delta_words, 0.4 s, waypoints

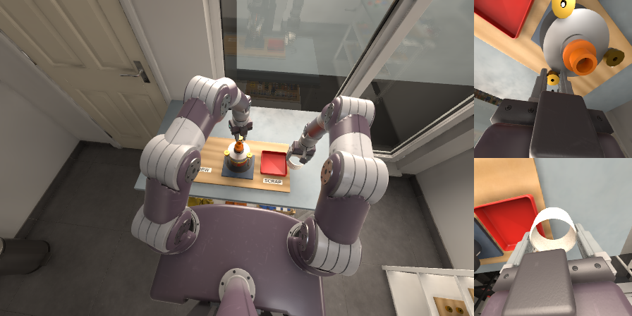R 303 782 439, 0 100 0, 99 0 -13, 84. L 15 694 504, 0 100 1, -94 0 -33, 24. Base. Head 7 60. Camera 885, 0 87 49, 100 0 0

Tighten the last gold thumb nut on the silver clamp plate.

R left 77 down 1 away 9 close 10 L left 1 up 2 tipaway 0 open 15 B500500500
